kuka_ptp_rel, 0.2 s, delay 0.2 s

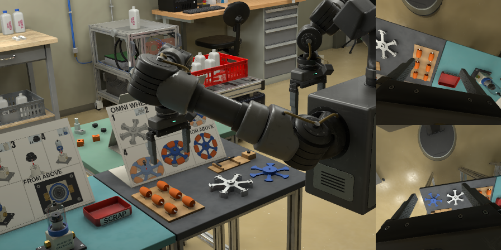R joints 126 10 -74 129 -82 40 -143, 312 -56 1172, 0 0 -100, 0 100 0, 110. L joints 122 41 -112 104 -84 23 150, 510 320 1076, 0 0 -100, 0 100 0, 110. Torso joints 733. Base. Camera -666 1187 1697, 73 -59 -34, -64 -77 -5

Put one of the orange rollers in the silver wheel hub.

R: PTP_REL {A1 -0.40, A2 0.16, A3 -0.81, A4 -0.95, A5 -0.38, A6 -0.39, A7 -1.56}
L: PTP_REL {A1 -0.53, A2 -0.63, A3 -0.37, A4 -1.58, A5 0.14, A6 0.07, A7 -1.01}
SET_base({forward 11.6, left 0.0, turn_left 0.00})
